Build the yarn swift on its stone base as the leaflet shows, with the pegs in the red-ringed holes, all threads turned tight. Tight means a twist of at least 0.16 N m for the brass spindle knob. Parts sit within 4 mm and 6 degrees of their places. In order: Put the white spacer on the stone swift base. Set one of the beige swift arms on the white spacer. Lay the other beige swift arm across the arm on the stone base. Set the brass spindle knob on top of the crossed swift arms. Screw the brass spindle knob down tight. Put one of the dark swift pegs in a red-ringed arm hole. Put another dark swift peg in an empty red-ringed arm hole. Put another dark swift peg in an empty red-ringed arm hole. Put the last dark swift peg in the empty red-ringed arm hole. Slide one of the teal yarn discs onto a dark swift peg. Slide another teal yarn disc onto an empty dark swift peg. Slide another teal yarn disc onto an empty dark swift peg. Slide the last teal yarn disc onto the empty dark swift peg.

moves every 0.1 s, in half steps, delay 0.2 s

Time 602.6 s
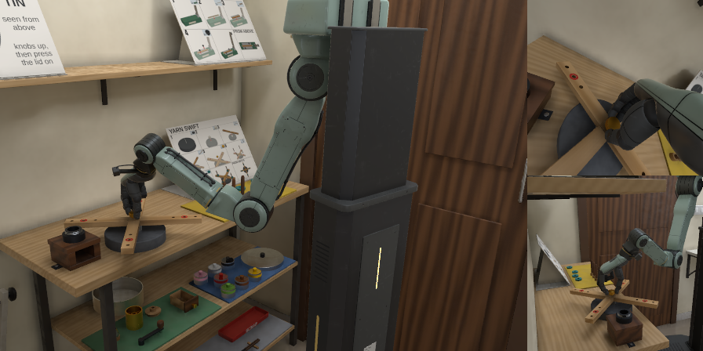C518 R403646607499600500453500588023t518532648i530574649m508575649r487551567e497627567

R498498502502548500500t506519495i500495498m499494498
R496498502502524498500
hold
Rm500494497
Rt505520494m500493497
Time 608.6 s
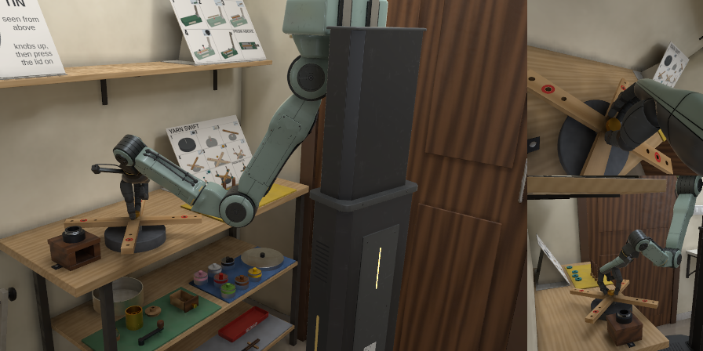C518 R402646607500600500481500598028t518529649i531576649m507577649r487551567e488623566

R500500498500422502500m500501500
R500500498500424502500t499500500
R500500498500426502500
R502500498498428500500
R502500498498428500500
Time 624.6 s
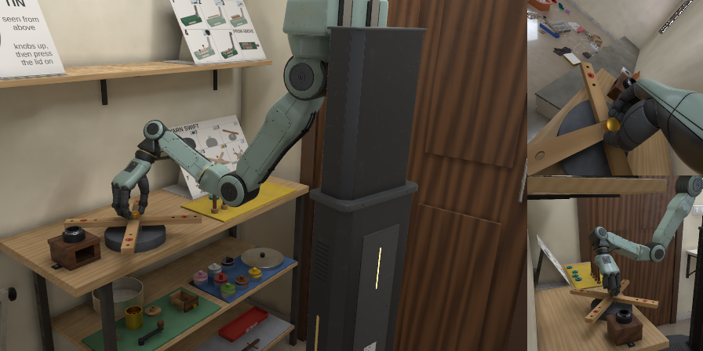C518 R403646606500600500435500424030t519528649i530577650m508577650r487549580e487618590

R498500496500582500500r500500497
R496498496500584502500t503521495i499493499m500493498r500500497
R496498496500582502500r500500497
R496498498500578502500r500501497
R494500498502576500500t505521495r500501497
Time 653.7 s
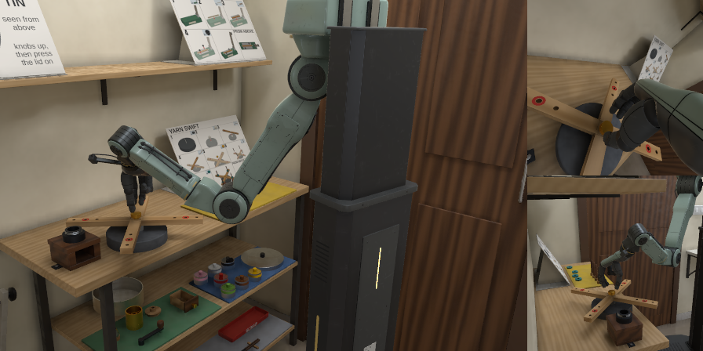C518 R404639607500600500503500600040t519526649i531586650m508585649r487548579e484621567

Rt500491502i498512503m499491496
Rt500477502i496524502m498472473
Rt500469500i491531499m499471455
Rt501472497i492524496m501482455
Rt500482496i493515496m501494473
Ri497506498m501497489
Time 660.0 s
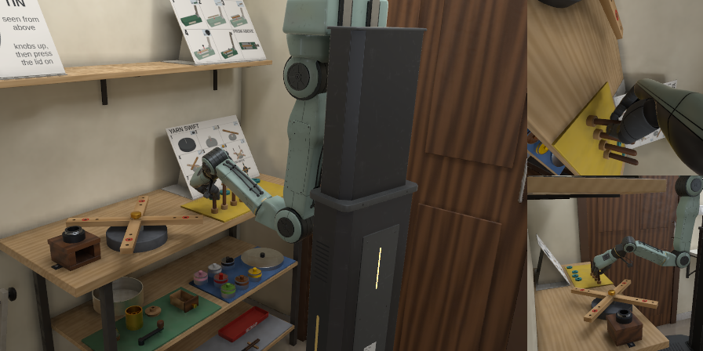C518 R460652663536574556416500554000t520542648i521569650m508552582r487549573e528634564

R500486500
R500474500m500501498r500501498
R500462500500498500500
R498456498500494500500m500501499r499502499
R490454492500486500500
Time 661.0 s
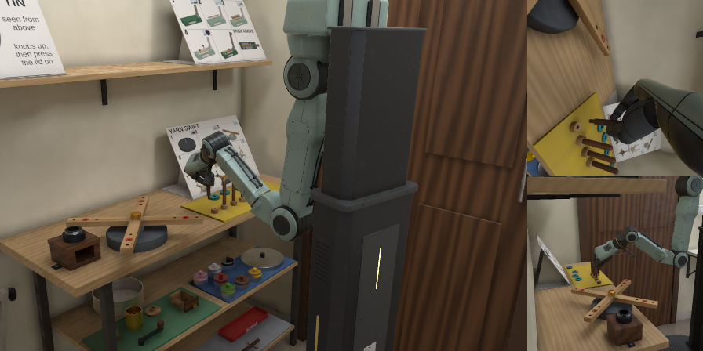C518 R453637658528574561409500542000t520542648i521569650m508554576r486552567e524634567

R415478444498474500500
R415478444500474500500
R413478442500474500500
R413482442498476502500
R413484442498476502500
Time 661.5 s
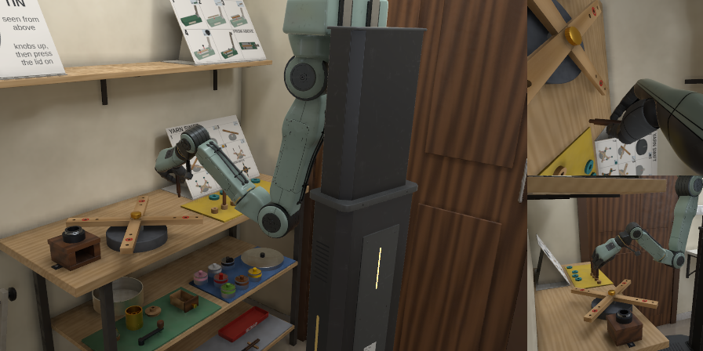C518 R429630643514574566402500520000t520543648i521569650m508554576r486552567e515632569

R415482444498474500500
R415484444498474500500
R413486442500474502500
R413488442500474502500
R413490444498474500500
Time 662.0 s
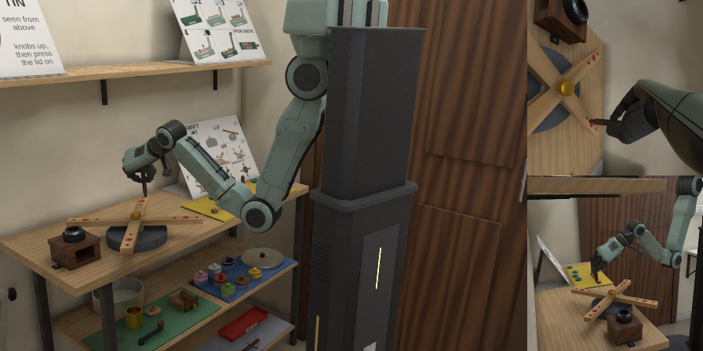C518 R404625626498574567400501497000t520543648i521569650m508554576r486552567e502629570

R413490444498474502500
R413490444498474502500
R416492446498476502500
R428500453500478502500
R448514464500478502500
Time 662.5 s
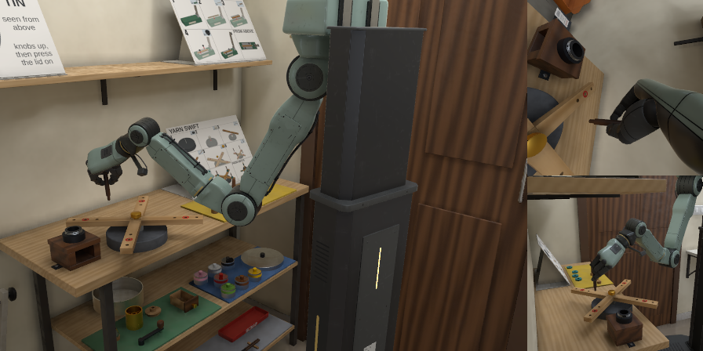C518 R379622610482574565404501473000t520543648i521569650m508554576r486552567e488623570

R471528481498480502500
R490542496498486502500
R500544504500492502500
R502534502500496500500
R500522500
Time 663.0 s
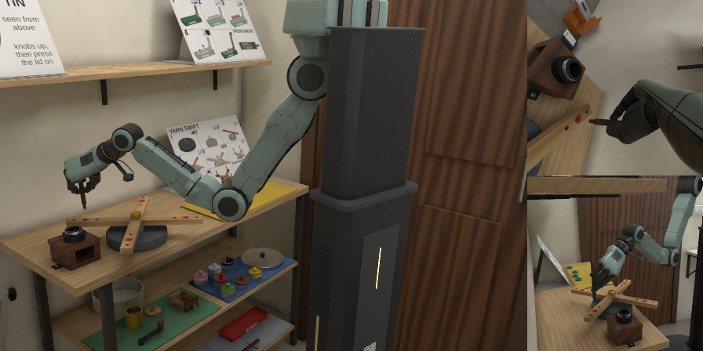C518 R366628601471574560410500456000t520543648i521569650m508554576r486552567e484621569

R500510500
hold
hold
R500504500498500502500
R500508500496500504500
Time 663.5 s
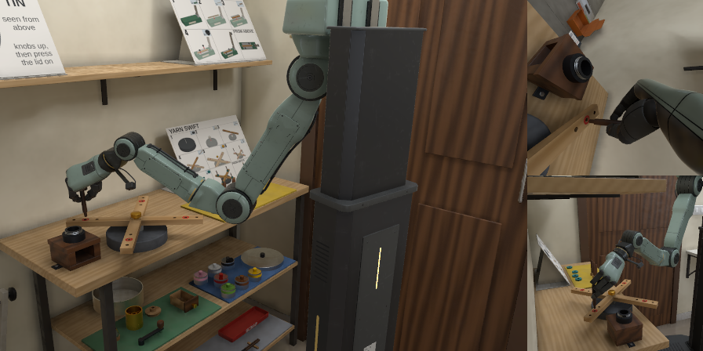C518 R366633601470574560411500455000t520543648i521569650m508554576r486552567e486622569

R500512500
R500516500
R500516500
R500512500
hold
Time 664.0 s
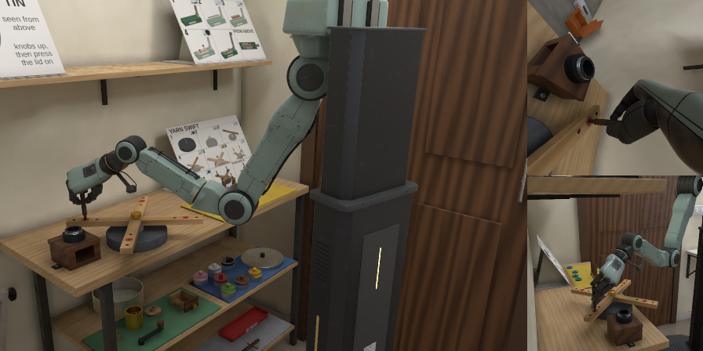C518 R366636601468575559411498455000t520543648i521569650m508554576r486552567e488623569

R502502500
hold
hold
R500504500
R500506500
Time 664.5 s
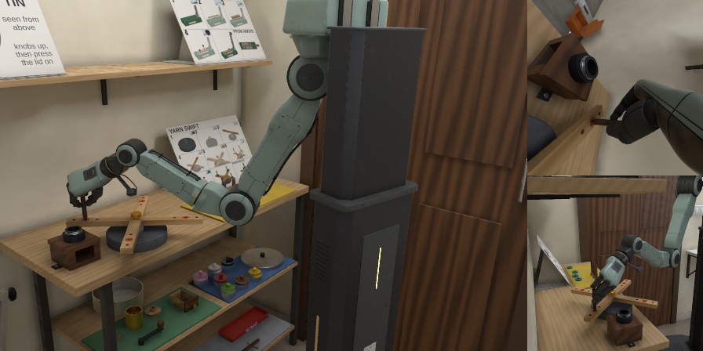C518 R366637601468575559411498455000t520543648i521569650m508554576r486552567e488623569

R500508500
R500506500t502514496i503486495
Rt501505499i501495499
Rt500499500i500501500
hold
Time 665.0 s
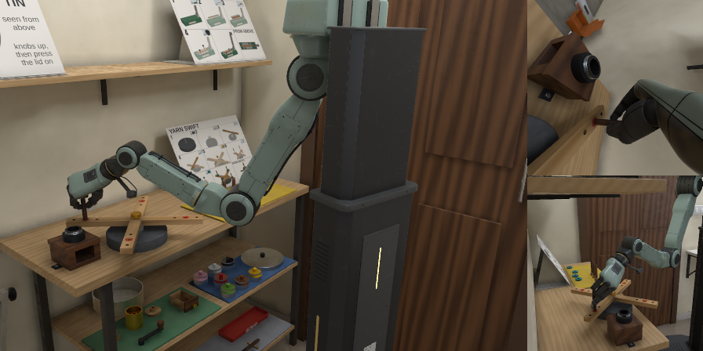C518 R366639601468575559411498455000t520542649i522569650m508554576r486552567e489623569

Rt500499500
Ri500501500
Rt500498500i499503500
Rt500493499i499507499m500499503r500498503
Rm500497505r501497507
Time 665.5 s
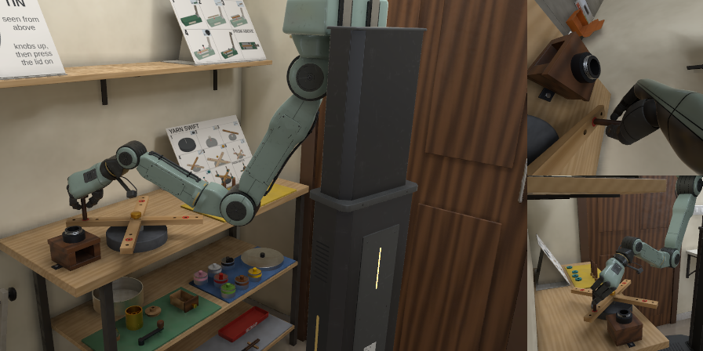C518 R366639601468575559411498455004t519540649i521572651m508554576r486552567e489624569

Rt500496500m500499509r501497508
Rm500501506r500499507
Rm500500504r500500505
R500498498m500500503
R504486494m500500503r500500502
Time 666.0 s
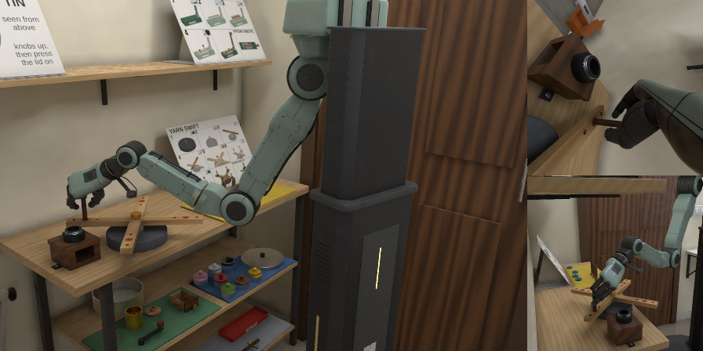C518 R366639601468575559411498455013t519534649i521579650m508553585r486549577e489623569

R507474486m500500503
R515464473m500500503
R519456467500502500500t500499500
R517452477500508500500
R514452493500514500500
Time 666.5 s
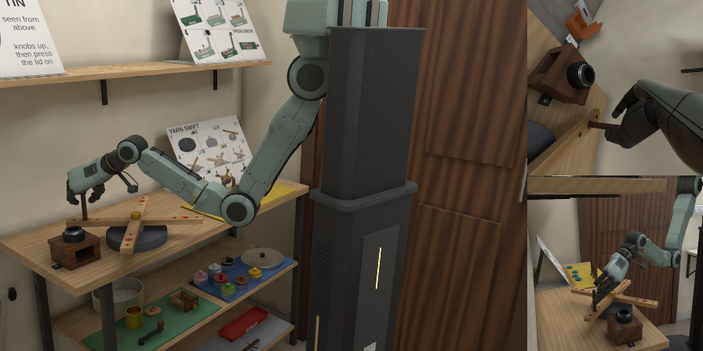C518 R369632597468574559411498455012t519534649i521579650m508552589r486549579e489624568

R529460519500516500500
R552470540500518498500
R570480555500522498500
R579486563500524498500
R583490562500522498500
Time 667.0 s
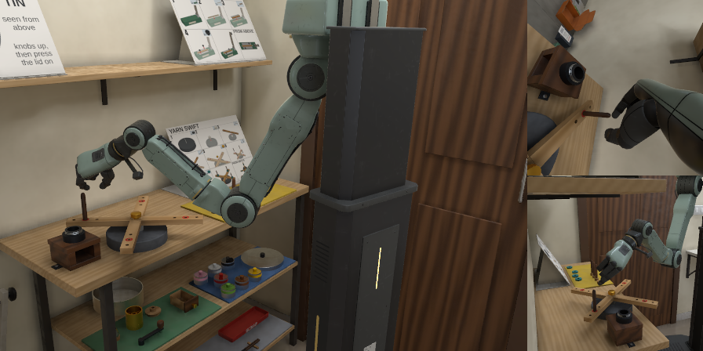C518 R379622601477575562405498468013t519533649i521579650m508552590r486549579e489624567

R581490565502524498500
R581494565502526498500
R583498564502526498500
R583502564500524498500
R583506564500524498500
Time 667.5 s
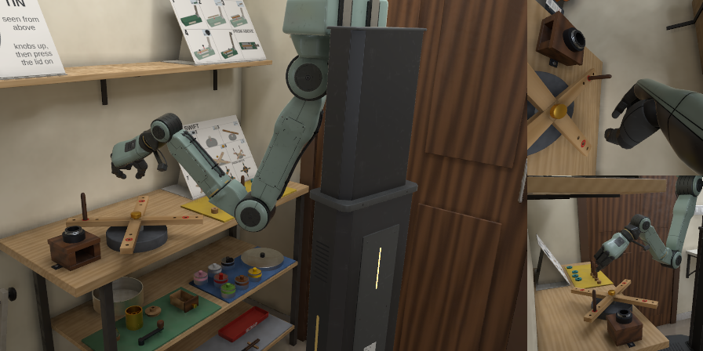C518 R402619619491575566401498489013t519533649i521579650m508552590r486549579e499628569

R581510565502526498500
R579516565502526498500
R579522565502524498500
R579524565502524498500
R579528563500524498500
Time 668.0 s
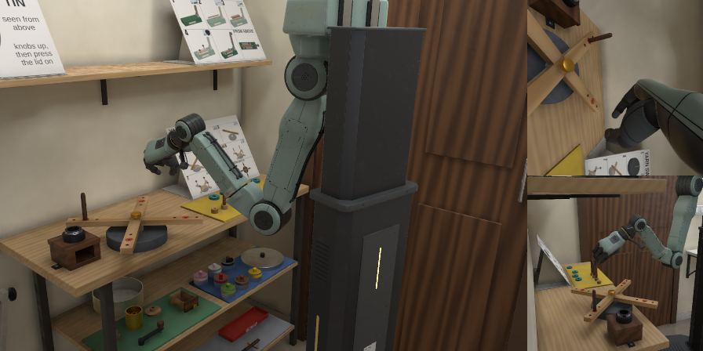C518 R425622637507575566401498512013t519533649i521579650m508552590r486549579e510631571

R579532561500524498500
R577534561502524498500
R577536561502524498500
R577540561502522498500
R573542559502522498500
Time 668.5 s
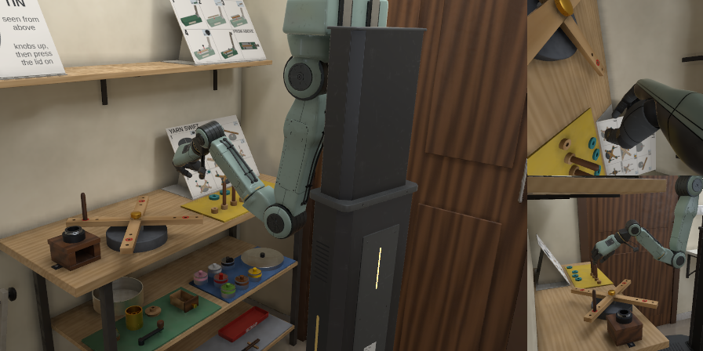C518 R445629652521575563405499532013t519533649i521579650m508552590r486549579e520633569

R556548546502522500500
R537550530502520500500
R519540517502514498500
R506528506502508498500
R500514500
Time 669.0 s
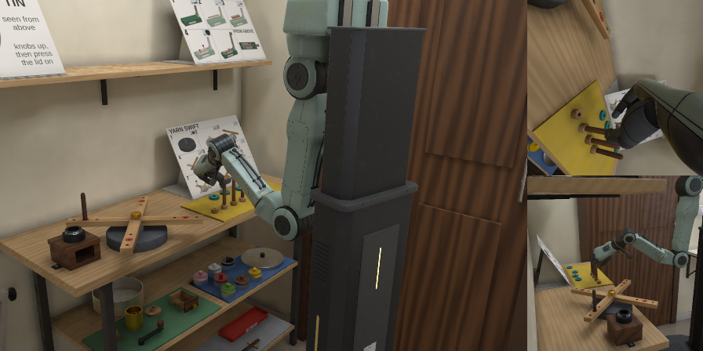C518 R464642666535574557415500552013t519533649i521579650m508552590r486549579e527634567

hold
R500500500500500500500
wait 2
R502504504
R504508510
R509514516
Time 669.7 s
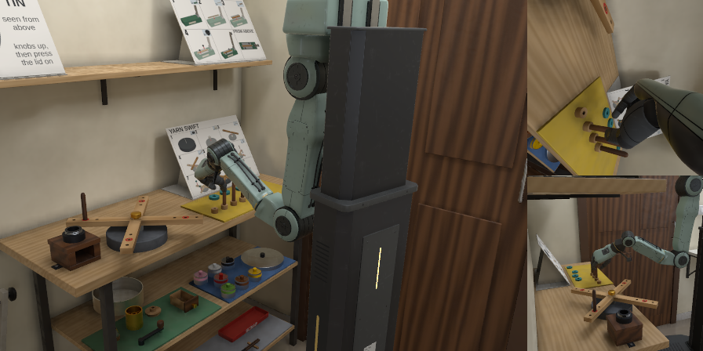C518 R464645666537574557416500554013t519533649i521579650m508552590r486549579e527634566

R513520521
R515524521
R513522519
R509516514
R506508510
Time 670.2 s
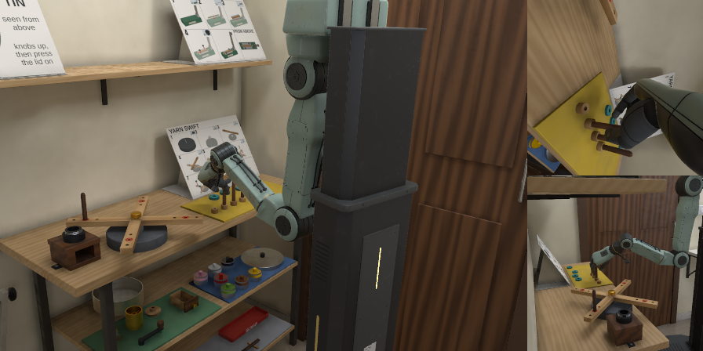C518 R466649671537574557416500554013t519533649i521579650m508552590r486549579e528634566

hold
hold
R500500500t500502500
Rt500505500i500497501
Rt500505500
Rt500505500i500496500
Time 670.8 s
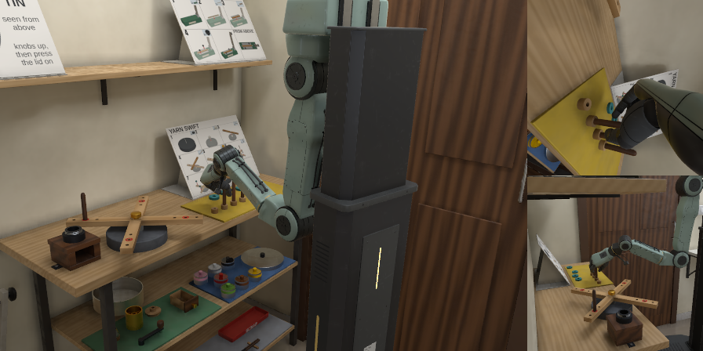C518 R468652673537574557416500554013t519533649i521579650m508552590r486549579e528634566

Rt500504500i501494500
Rt500504500i501494500
Rt500504500i501494500
Rt500502500
Rt501506498i501492498m500500499r500500499
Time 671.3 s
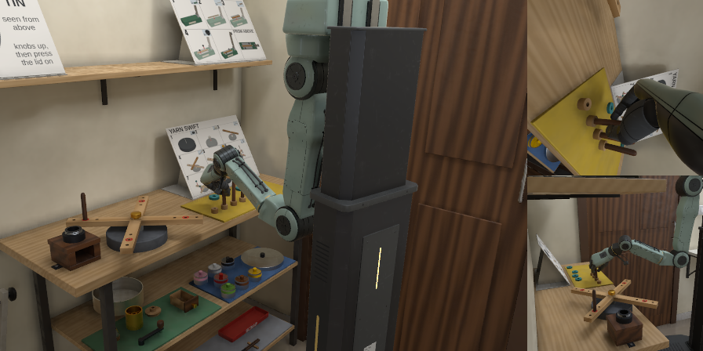C518 R468652673537574557416500554002t519540649i521572651m508552590r486549579e528634566

Rt501514495i502486495m500500496r500500496
Rt502519493i503481492
Rm500500496r500500496
Rt502519494i504481493m500500496r500500497
Ri503481493m500500496r500500497
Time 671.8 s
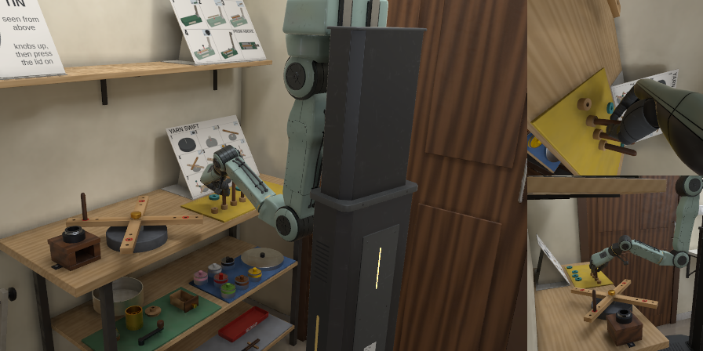C518 R468652673537574557416500554000t520542648i521569650m508552587r486549576e528634566

Rm500500496r500501497
hold
R500490500m500500496r500501497
R500478500
R500468500m500500497r500501497
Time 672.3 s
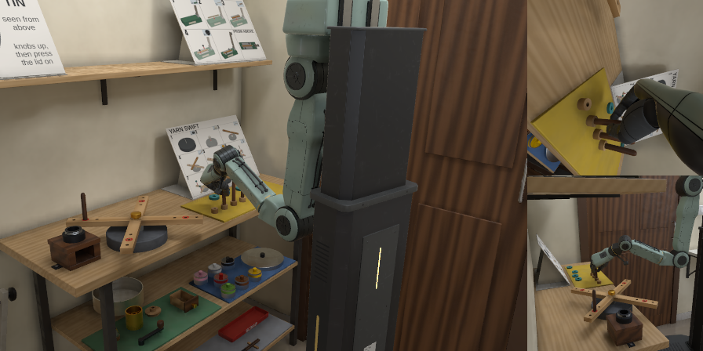C518 R468652673537574557416500554000t520543648i521570650m508552581r486550571e528634566

R500462498500498500500m500501498
R498456492500490500500
R491454480500486500500
R478460457500484500500
R463468432498484500500
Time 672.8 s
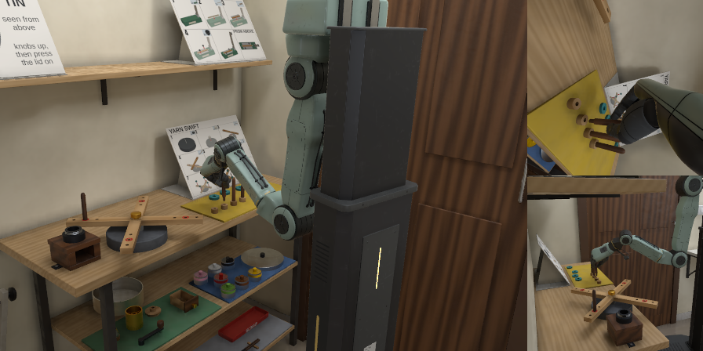C518 R468643673535574558414500551000t520543648i521570650m508553577r486551568e527634568

R456476416498482500500
R452478410500480500500
R450480410500480500500
R452480410498480500500
R452480410498478500500
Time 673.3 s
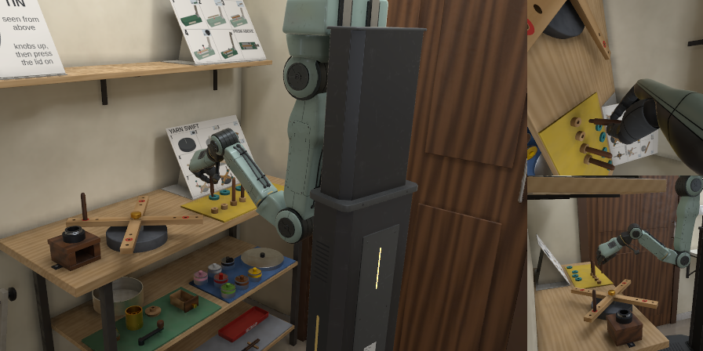C518 R457634654524573563407500536000t520543648i521570650m508553577r486551568e529634563

R450482410498478500500
R450484408498480500500
R450484408498478500500
R452484410498478500500
R452486410498478500500
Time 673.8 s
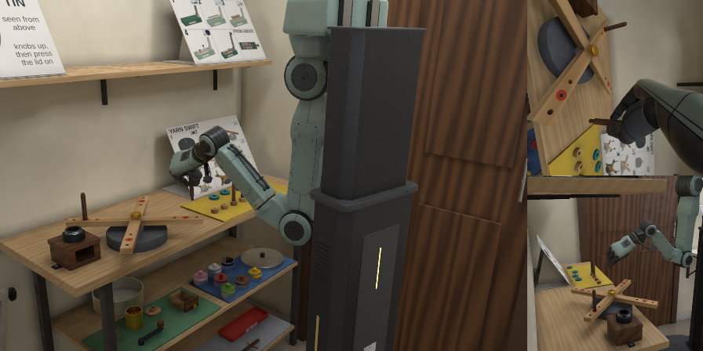C518 R443628629511573567401500517000t520543648i521570650m508553577r486551568e531634561

R450488408498478500500
R448490408498480500500
R448490408498478500500
R450492408498478500500
R450490410498478500500
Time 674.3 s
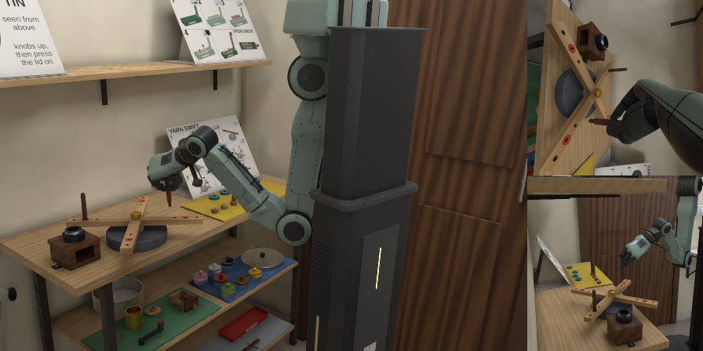C518 R431625606499573568400500498000t520543648i521570650m508553577r486551568e526634561

R450492408498478500500
R450494410498480500500
R452498416498482502500
R463510436498482502500
R478522459498482500500
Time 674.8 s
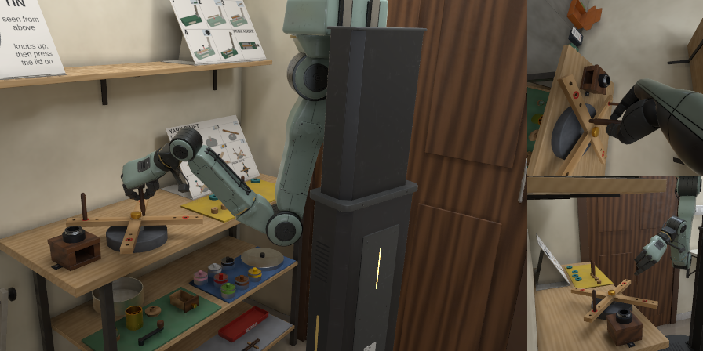C518 R415622578484573566403501476000t520543648i521570650m508553577r486551568e517633558

R491536480498486500500
R498544496498490500500
R500540500
R500528500
R500514500
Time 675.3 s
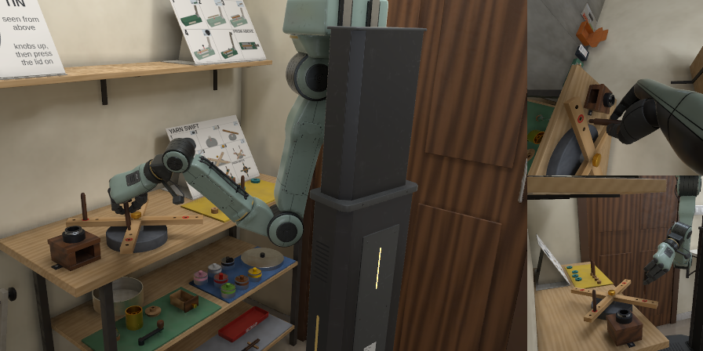C518 R410628567476574563407501464000t520543648i521570650m508553577r486551568e519633558

hold
hold
R498502502500500504500
R498506502498500506500
R498508502
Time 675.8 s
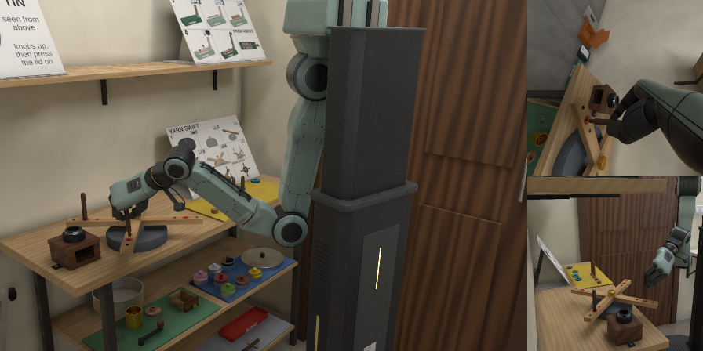C518 R409633567475574562407500463000t520543648i521570650m508553577r486551568e522633558

R500512502
R500514500
R500514500
R500510500
R500508500
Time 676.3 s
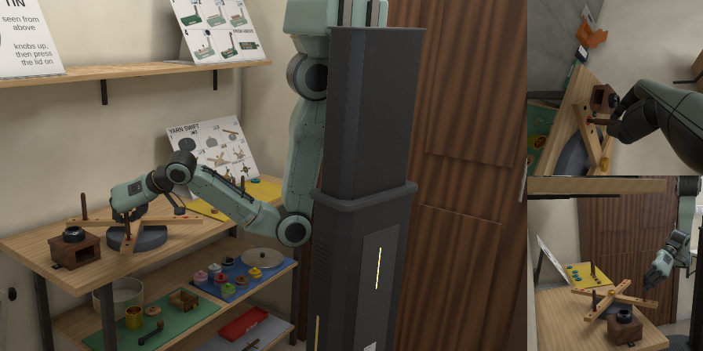C518 R409635568473574562407497463000t520543648i521570650m508553577r486551568e525634559

hold
hold
hold
hold
R500494500
